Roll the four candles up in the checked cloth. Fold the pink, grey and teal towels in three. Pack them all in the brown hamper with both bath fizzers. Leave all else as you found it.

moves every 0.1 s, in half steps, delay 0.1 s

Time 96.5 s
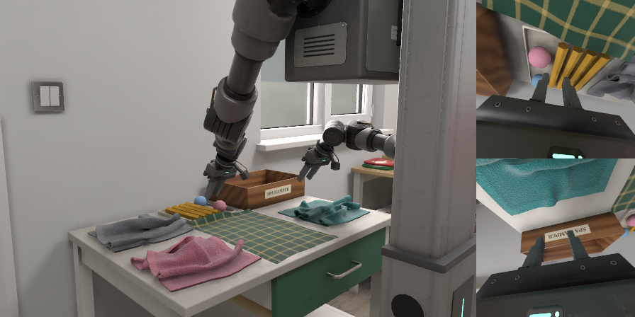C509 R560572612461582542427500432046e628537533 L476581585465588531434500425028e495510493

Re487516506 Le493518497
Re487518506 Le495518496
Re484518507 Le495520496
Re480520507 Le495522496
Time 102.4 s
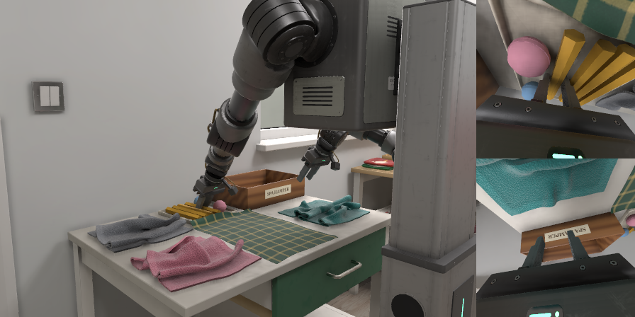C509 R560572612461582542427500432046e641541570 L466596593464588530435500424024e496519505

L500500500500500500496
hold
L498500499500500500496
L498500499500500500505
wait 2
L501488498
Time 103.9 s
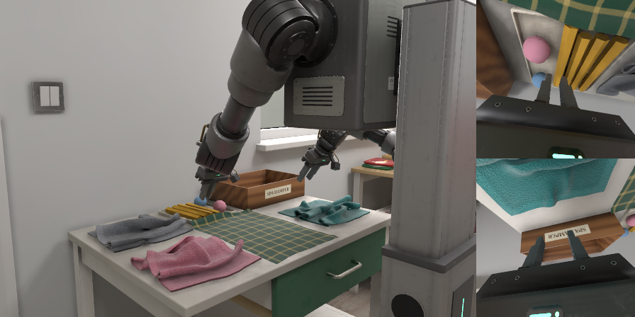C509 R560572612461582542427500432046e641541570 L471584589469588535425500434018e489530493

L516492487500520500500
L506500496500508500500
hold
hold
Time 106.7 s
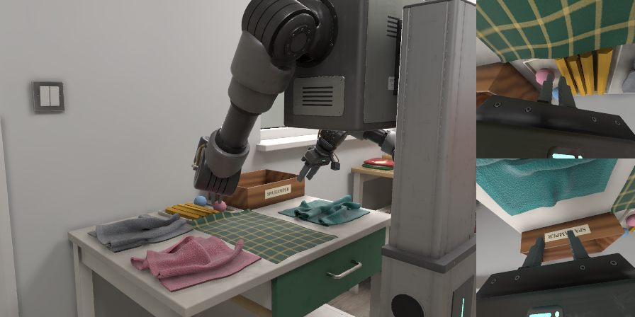C509 R560572612461582542427500432046e641541570 L481586580488588546403500475013e489540480

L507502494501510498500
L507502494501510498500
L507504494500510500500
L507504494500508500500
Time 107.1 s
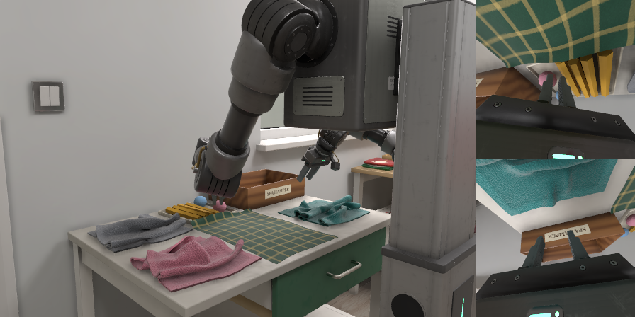C509 R560572612461582542427500432046e641541570 L482586579492588547402501481013e489541479

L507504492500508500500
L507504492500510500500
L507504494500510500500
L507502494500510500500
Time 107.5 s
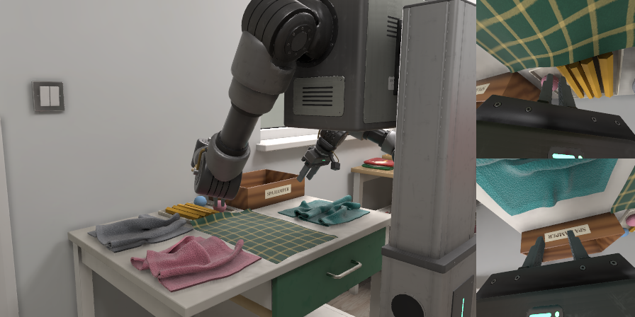C509 R560572612461582542427500432046e641541570 L484587578494588547401500488013e489542478

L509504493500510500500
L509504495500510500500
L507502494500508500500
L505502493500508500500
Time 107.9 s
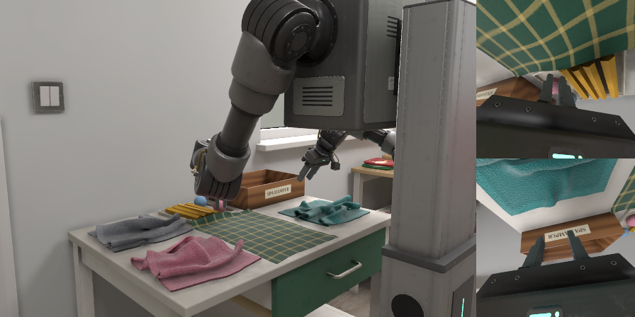C509 R560572612461582542427500432046e641541570 L485588576498588547400500495013e489543477

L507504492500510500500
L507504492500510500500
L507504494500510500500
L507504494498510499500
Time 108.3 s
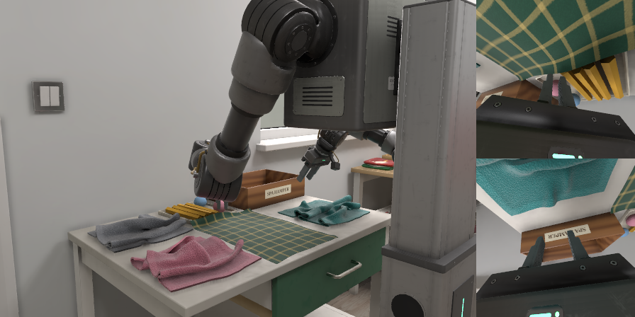C509 R560572612461582542427500432046e641541570 L487589575501588547400500501013e489543476

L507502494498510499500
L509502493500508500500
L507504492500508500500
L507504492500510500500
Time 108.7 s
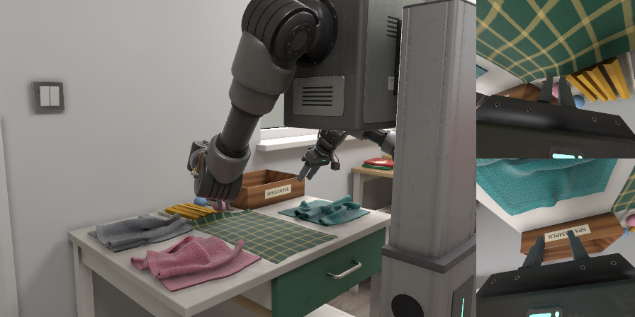C509 R560572612461582542427500432046e641541570 L488589574504588547400500508013e490543476

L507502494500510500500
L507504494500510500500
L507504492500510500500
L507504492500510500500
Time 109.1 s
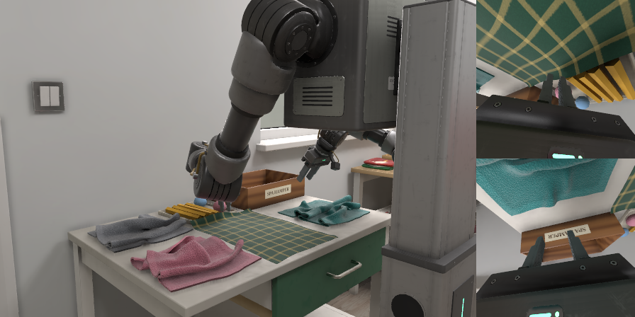C509 R560572612461582542427500432046e641541570 L490590572507588547401500515013e489544476

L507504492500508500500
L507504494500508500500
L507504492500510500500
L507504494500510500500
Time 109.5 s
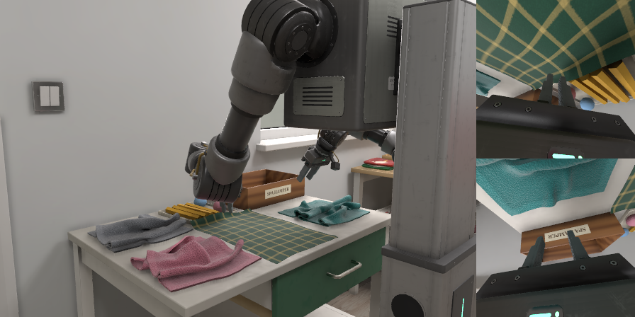C509 R560572612461582542427500432046e641541570 L491591571510588546402500521013e489544475

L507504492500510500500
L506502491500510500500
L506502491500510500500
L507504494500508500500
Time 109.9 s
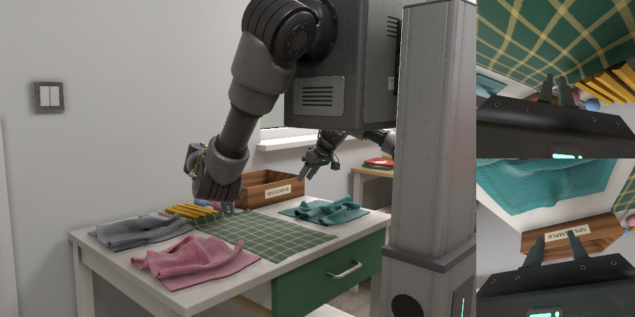C509 R560572612461582542427500432046e641541570 L493592569513588545404500528013e489544475

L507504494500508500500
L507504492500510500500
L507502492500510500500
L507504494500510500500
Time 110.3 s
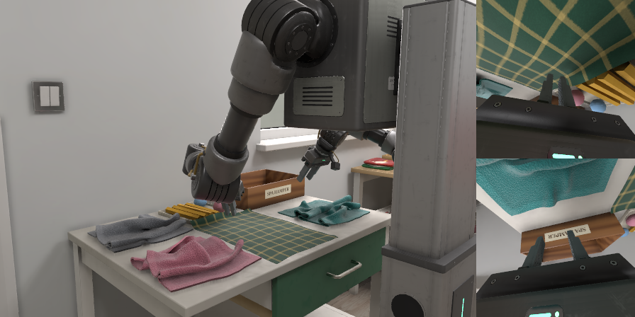C509 R560572612461582542427500432046e641541570 L494592568516588544406500534013e488544474

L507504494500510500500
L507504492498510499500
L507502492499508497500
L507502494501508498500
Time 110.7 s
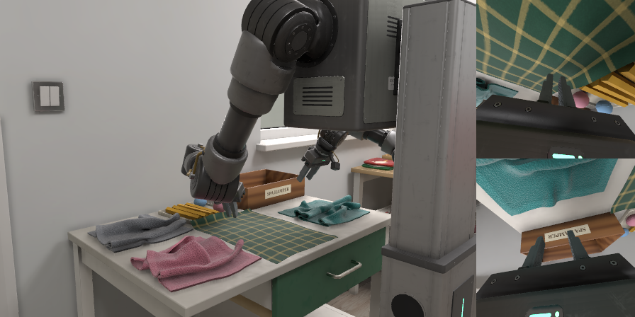C509 R560572612461582542427500432046e641541570 L496593567519588543409500541013e488544474

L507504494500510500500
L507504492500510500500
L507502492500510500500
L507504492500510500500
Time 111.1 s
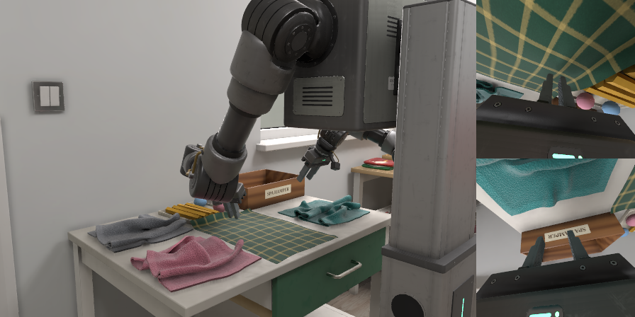C509 R560572612461582542427500432046e641541570 L497594565522588542412501547013e487543475

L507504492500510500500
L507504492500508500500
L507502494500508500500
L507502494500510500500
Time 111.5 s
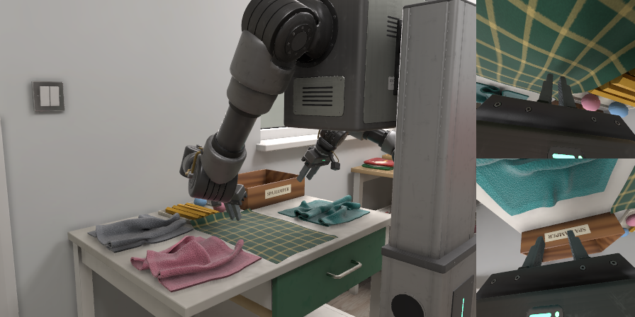C509 R560572612461582542427500432046e641541570 L499595564525588540415500552013e487543474

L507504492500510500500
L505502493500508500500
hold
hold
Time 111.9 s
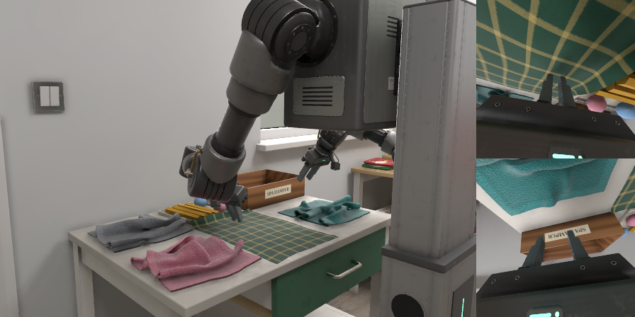C509 R560572612461582542427500432046e641541570 L500595563527588538418500558013e486543474

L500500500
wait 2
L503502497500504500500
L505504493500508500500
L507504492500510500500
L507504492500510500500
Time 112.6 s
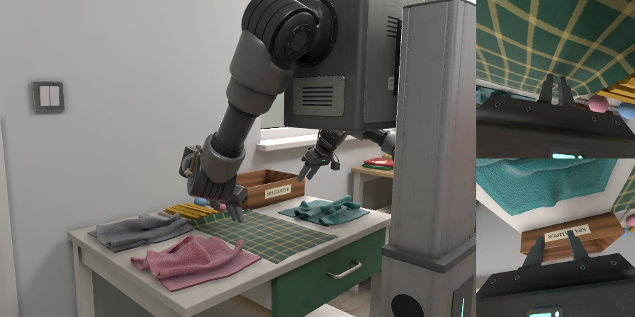C509 R560572612461582542427500432046e641541570 L500596562528588538420500560013e486543475

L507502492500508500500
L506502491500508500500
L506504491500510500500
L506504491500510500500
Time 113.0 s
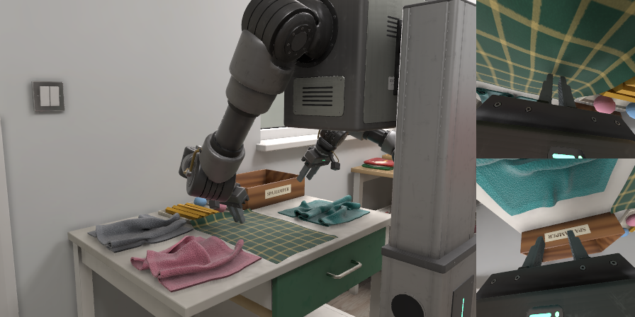C509 R560572612461582542427500432046e641541570 L502596561531588536424500565013e485543475

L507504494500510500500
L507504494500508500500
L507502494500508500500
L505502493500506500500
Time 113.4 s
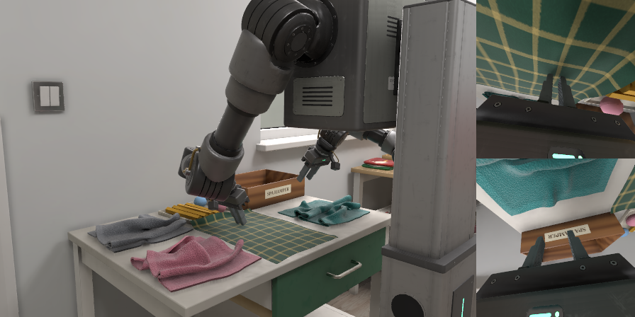C509 R560572612461582542427500432046e641541570 L503597559533588534428500570013e485542475

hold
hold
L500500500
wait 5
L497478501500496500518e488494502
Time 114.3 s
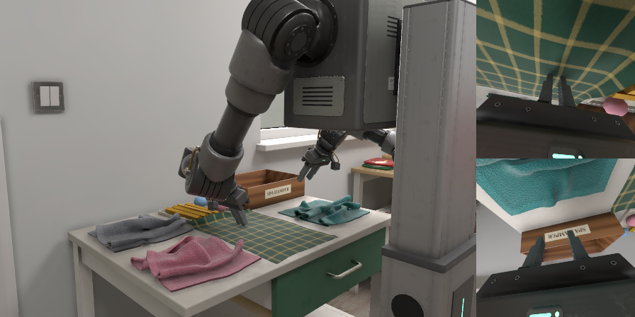C509 R560572612461582542427500432046e641541570 L504597558534588533430500572013e485542475

L494456504500492500500e476486505
L490440509499484502500e467478508
L487440510499480502500e464474509
L484448513500476500500e465474507
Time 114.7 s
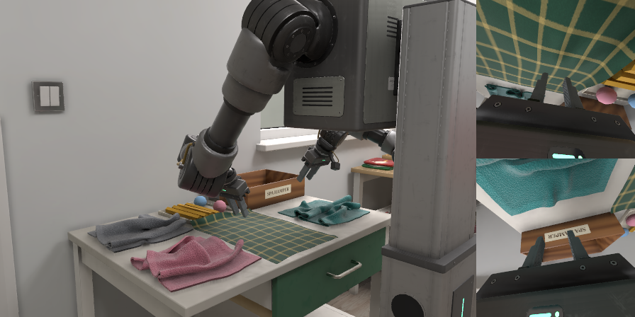C509 R560572612461582542427500432046e641541571 L502588560530589535425500566031e481540476

L481462514498474499500e471478508
L480470518498470499500e475478509
L477474519497468501500e477478510
L477476521497466501500e478476511
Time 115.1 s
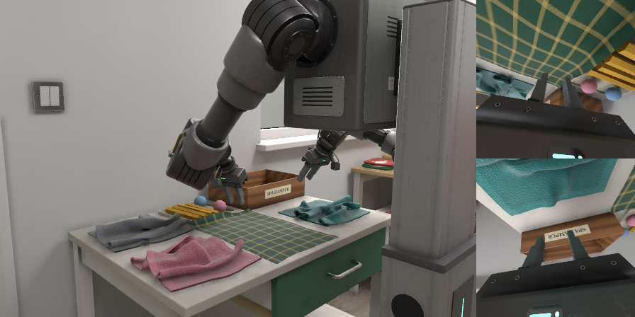C509 R560572612461582542427500432046e641541570 L498581563523589540413500549031e474535477

L476478523497466501500e480474513
L474480522498466499500e481474516
L473484524498464499500e482472519
L471486523497462501500e487472521
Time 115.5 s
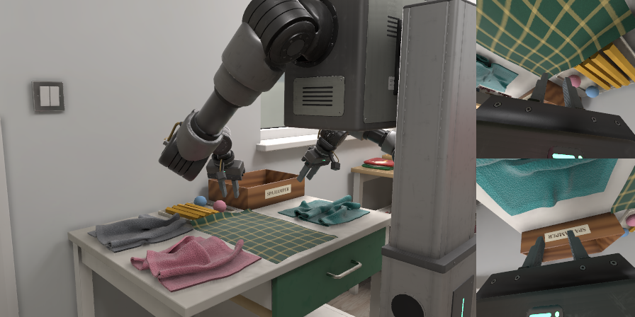C509 R560572612461582542427500432046e641541570 L493576567513590543404501527031e470530480

L473486524497464501500e497476525
L474488522496464500500
L474490522496464500500
L474492522497464501500
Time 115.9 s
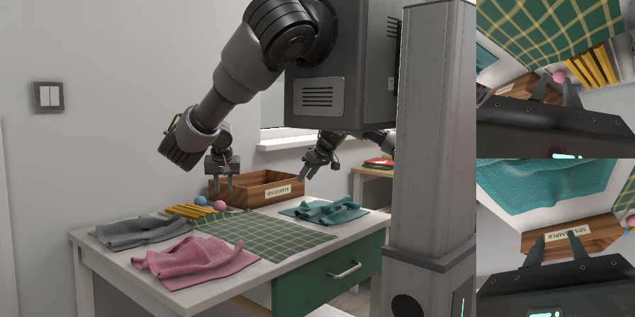C509 R560572612461582542427500432046e641541571 L487574572501591542400501500031e469525485

L475492520497466501500
L475492520496466500500
L475492520496466500500
L477492521496468500500
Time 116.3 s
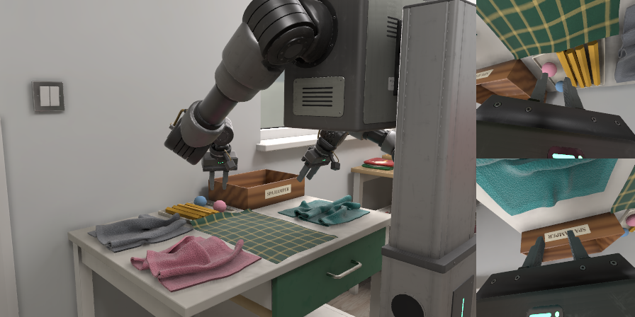C509 R560572612461582542427500432046e641541571 L482572576491592538403500476031e472522490

L477492521494468498500
L477494519495468496500
L475494518495466496500
L477496519494466498500
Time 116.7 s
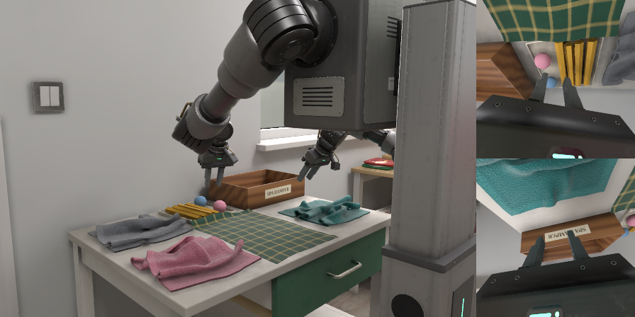C509 R560572612461582542427500432046e641541571 L477571581484593532411501454031e475517497

L477496521493468497500
L478496521493468495500
L479496520493468495500
L483498515495474496500
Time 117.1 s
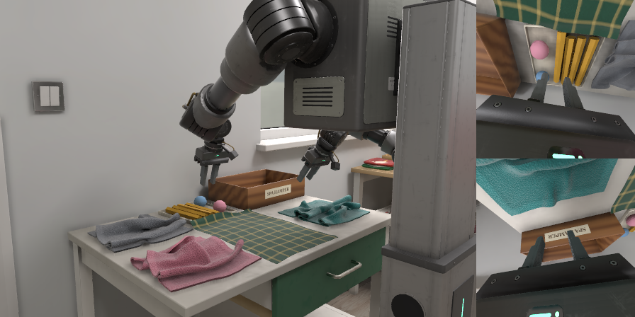C509 R560572612461582542427500432046e641541571 L473570585481595523425501434031e479509504

L487500510496482499500
L491498505498490499500
L497498501500496500500
hold
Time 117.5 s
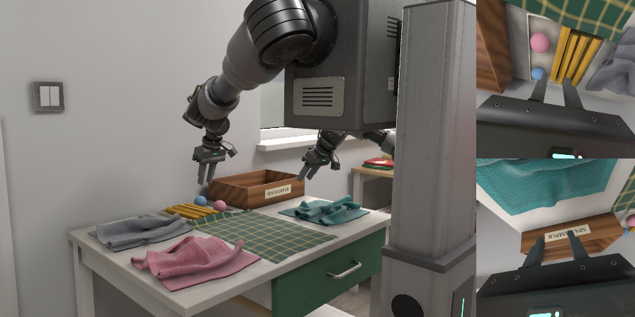C509 R560572612461582542427500432046e641541571 L470570587480596518433500426031e482503509

hold
hold
R500504500 L500506500
R500516500e501516498 L500518500e501520498
R500534500e501534498 L500534500e501538498
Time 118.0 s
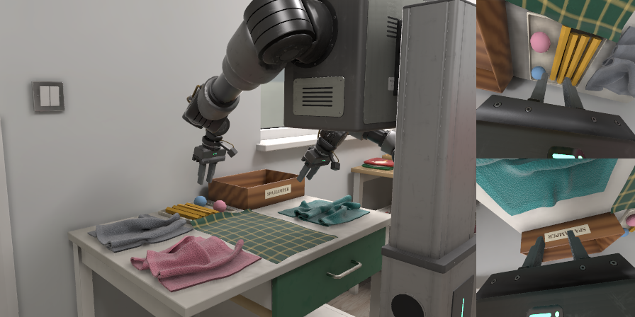C509 R560573612461582542427500432046e641541570 L470570587480596518433500426031e482504508

R500548500e502548494 L500548500e501548498
R500552500e503550488 L499552502e503548499
R500548500e503548493 L500548500e501546498
R500544500e501544496 L501544498e500544500
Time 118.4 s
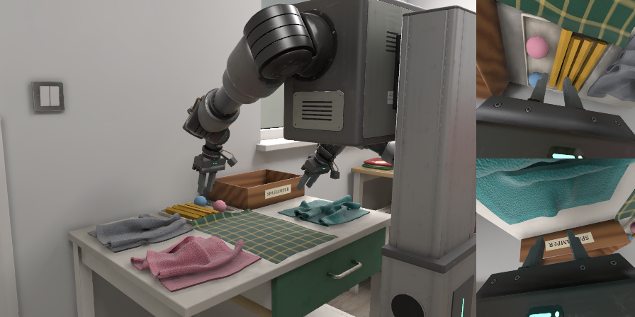C509 R560582612461582542427500432046e641550569 L470579587480596518433500426031e482512508

R500540500e499542502 L501540498e500542500
R501532498e497536512 L500532500e499538502
R500514500e496520516 Le499524502
Re498506510
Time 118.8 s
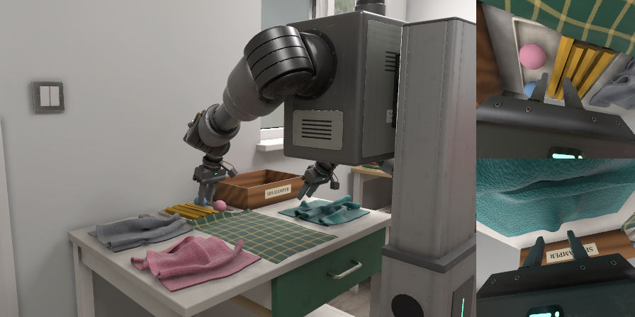C509 R560590612461582542427500432046e641559569 L470588587480596518433500426031e482521508

L500498500
hold
L501502498
hold
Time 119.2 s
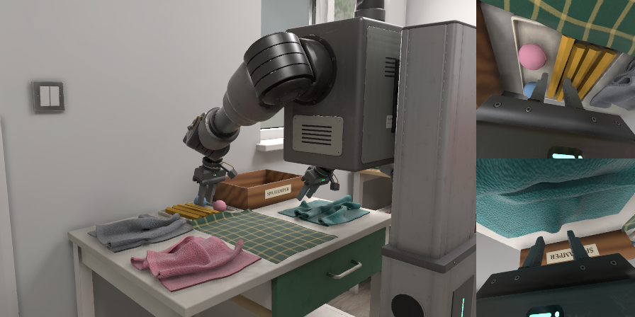C509 R560590612461582542427500432046e641559571 L470588587480596519433500426031e482522508

L496506505
L486512514
L482518519
L485516516
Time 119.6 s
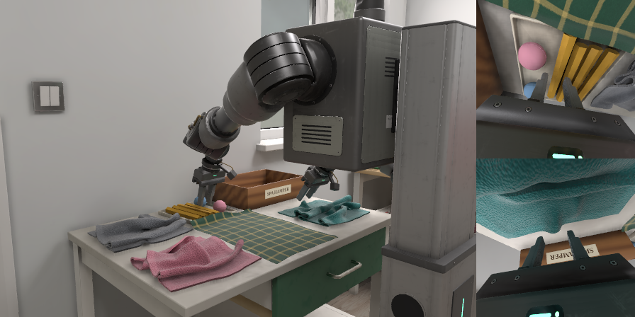C509 R560590612461582542427500432046e641559571 L469589588480596518433500426031e483521509

L492514510
L496510505
L499508502
L504504506
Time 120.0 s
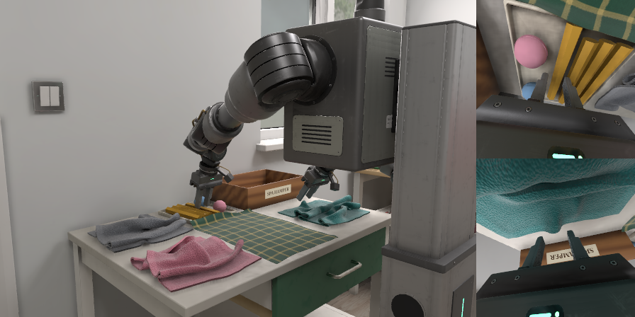C509 R560590612461582542427500432046e641559570 L467592591480596518433500426030e485518511

L508502507
L509498510
L505500504
L497502497
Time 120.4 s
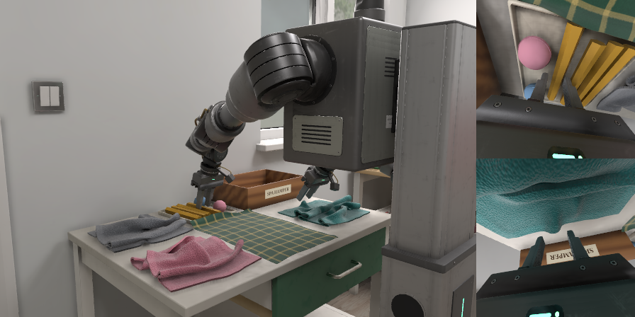C509 R560590612461582542427500432046e641559571 L468593592480596518433500426031e487517513

L494506493
R498500499 L495504496
hold
hold
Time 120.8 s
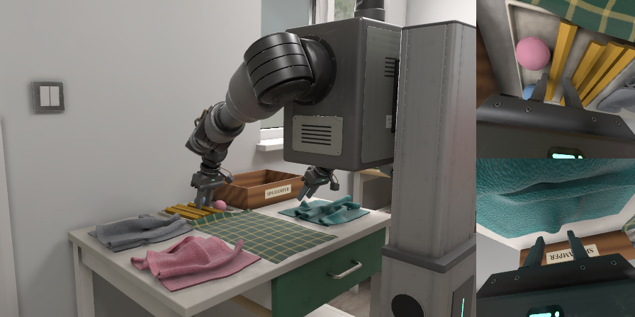C509 R560590612461582542427500432046e641559570 L468593591480596518433500426031e487518512

hold
hold
hold
hold
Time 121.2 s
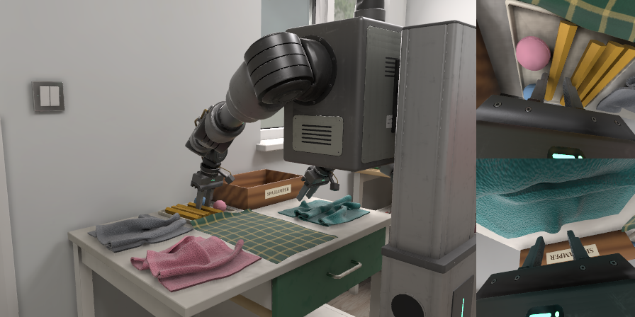C509 R560590612461582542427500432046e641559570 L468593591480596518433500426031e487518512

hold
L500504500
L500508500
L501510498
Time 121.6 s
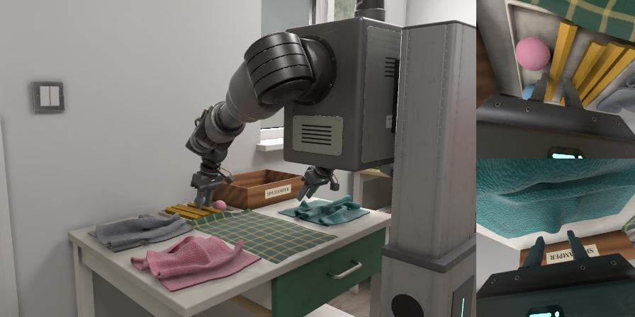C509 R560590612461582542427500432046e641559570 L468594591480596518433500426031e487518512

L501508498
L498508499
L498510499
L500510500
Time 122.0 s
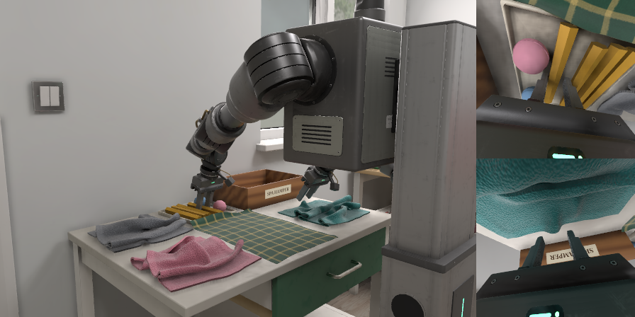C509 R560590612461582542427500432046e641559570 L468596591480596519433500426031e487518512

L500510500e503510497
L500510500e502514494
L500500500e500498500
hold
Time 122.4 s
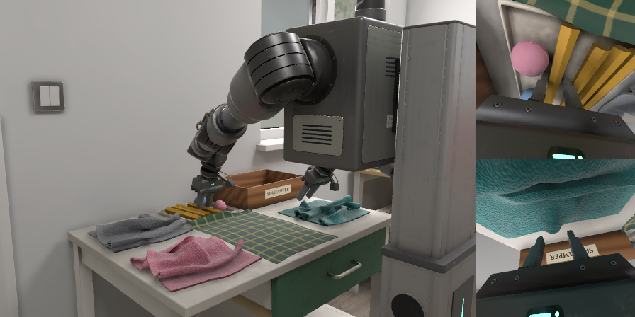C509 R560590612461582542427500432046e641559570 L468597591480596519433500426030e488520512

hold
L501500498
hold
hold
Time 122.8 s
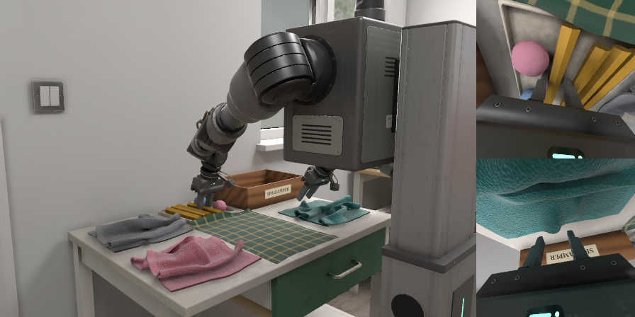C509 R560590612461582542427500432046e641559570 L468597591480596519433500426031e488519512

L500500500500500500470
hold
L500500500
hold
